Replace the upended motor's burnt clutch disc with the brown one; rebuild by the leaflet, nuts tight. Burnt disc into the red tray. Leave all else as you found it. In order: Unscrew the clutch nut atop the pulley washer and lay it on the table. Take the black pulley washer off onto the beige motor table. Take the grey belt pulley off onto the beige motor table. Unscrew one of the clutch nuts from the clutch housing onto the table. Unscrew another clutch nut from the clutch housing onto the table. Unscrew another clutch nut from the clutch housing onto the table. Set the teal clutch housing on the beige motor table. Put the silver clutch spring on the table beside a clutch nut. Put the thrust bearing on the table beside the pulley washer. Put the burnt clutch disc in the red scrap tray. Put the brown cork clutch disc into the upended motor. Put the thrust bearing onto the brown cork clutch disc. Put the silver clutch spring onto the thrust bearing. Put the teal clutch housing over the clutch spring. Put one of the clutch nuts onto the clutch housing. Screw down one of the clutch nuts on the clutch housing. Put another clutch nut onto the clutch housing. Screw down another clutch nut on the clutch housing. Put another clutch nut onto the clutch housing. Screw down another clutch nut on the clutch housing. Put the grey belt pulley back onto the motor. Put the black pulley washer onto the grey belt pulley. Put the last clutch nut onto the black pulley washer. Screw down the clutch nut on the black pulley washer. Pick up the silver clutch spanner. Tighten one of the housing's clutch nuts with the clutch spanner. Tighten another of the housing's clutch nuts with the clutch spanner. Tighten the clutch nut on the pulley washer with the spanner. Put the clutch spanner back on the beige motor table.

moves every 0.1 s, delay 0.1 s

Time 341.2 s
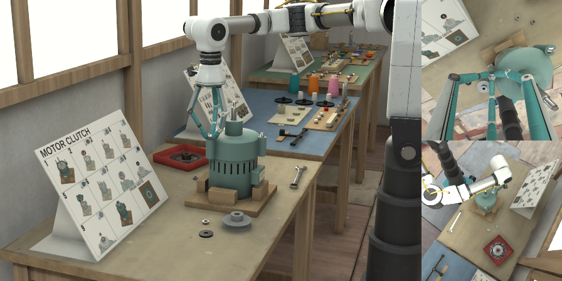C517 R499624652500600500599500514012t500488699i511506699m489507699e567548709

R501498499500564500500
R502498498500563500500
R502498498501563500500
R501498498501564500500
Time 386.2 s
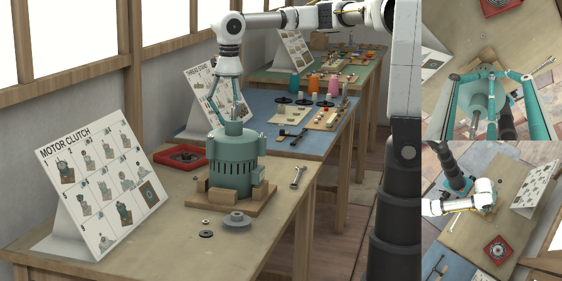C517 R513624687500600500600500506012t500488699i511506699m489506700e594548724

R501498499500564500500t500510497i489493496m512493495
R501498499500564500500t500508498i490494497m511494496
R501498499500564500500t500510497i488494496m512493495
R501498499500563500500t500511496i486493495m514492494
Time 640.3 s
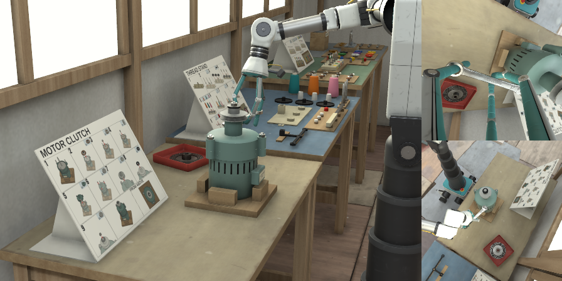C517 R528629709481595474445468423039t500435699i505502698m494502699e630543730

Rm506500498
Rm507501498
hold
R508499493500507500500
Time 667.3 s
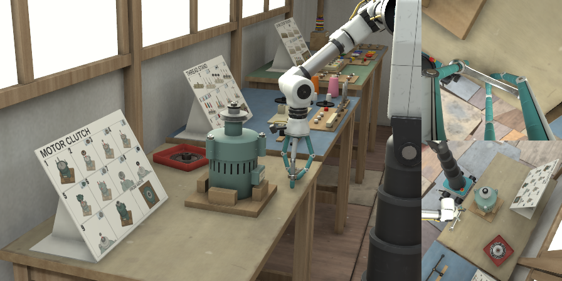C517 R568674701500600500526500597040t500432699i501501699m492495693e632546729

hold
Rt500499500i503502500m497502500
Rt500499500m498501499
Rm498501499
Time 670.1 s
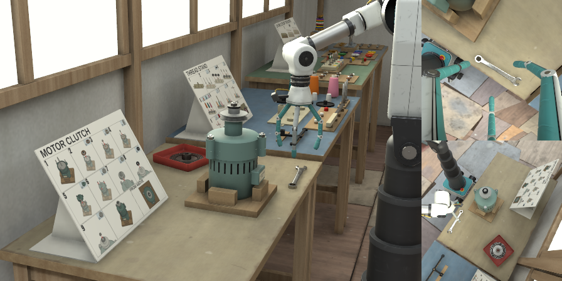C517 R568647702500600500526500597118t500435700i556532700m443532699e645538728

R500483499
hold
hold
hold
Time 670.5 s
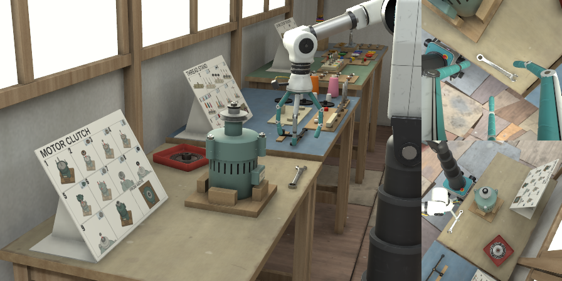C517 R568639702500600500526500597118t500435700i556532700m443532699e648537727

hold
hold
hold
hold
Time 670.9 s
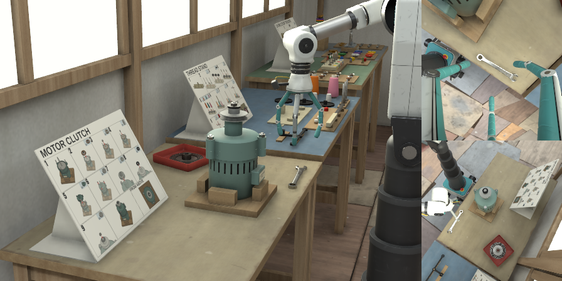C517 R568639702500600500526500597118t500435700i556532700m443532699e648537727

hold
hold
hold
hold
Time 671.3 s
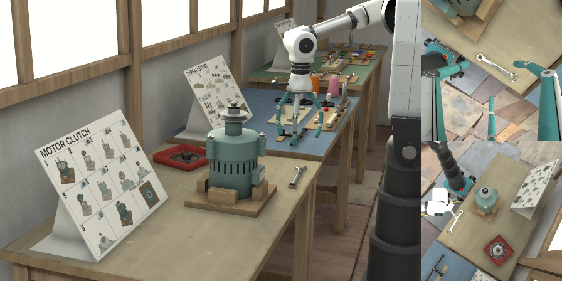C517 R568639702500600500526500597118t500435700i556532700m443532699e648537727

done
